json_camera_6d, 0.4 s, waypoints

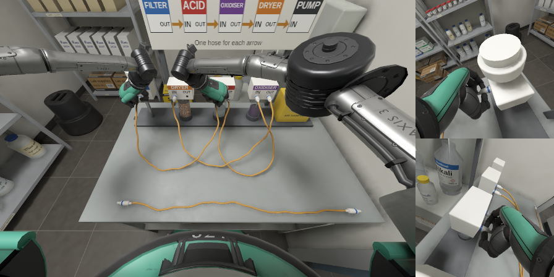R 34 -155 600, 0 34 94, 100 1 0, 1, tips 17 35 105, 18 58 108, 6 46 63, -10 43 56, -22 42 51. L -279 -154 598, 3 32 95, 100 -8 0, 1, tips 16 -36 105, 18 -58 108, 7 -45 62, -10 -44 56, -22 -42 51. Base. Head 0 49. Camera 535, 0 -60 -80
{"right": {"position": [0.034, -0.155, 0.600], "rotation": [0.006, -0.940, 0.341, 1.000, 0.006, -0.001], "gripper": 0.001, "thumb": [0.017, 0.035, 0.105], "index": [0.018, 0.058, 0.108], "middle": [0.006, 0.046, 0.063], "ring": [-0.010, 0.043, 0.056], "little": [-0.022, 0.042, 0.051]}, "left": {"position": [-0.279, -0.154, 0.598], "rotation": [-0.079, -0.945, 0.318, 0.996, -0.084, -0.002], "gripper": 0.001, "thumb": [0.016, -0.036, 0.105], "index": [0.018, -0.058, 0.108], "middle": [0.007, -0.045, 0.062], "ring": [-0.010, -0.044, 0.056], "little": [-0.022, -0.042, 0.051]}, "base": [0.000, 0.000, 0.000], "head": [0.002, 0.851]}

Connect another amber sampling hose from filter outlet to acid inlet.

{"right": {"position": [0.032, -0.163, 0.610], "rotation": [0.003, -0.939, 0.345, 1.000, 0.004, 0.002], "gripper": 0.000, "thumb": [0.021, 0.056, 0.093], "index": [0.023, 0.036, 0.092], "middle": [0.006, 0.046, 0.063], "ring": [-0.010, 0.043, 0.055], "little": [-0.021, 0.042, 0.051]}, "left": {"position": [-0.274, -0.162, 0.608], "rotation": [-0.071, -0.945, 0.321, 0.997, -0.078, -0.010], "gripper": 0.000, "thumb": [0.021, -0.058, 0.092], "index": [0.024, -0.036, 0.093], "middle": [0.007, -0.045, 0.062], "ring": [-0.010, -0.044, 0.056], "little": [-0.021, -0.042, 0.051]}, "base": [0.000, 0.000, 0.000], "head": [0.001, 0.850]}
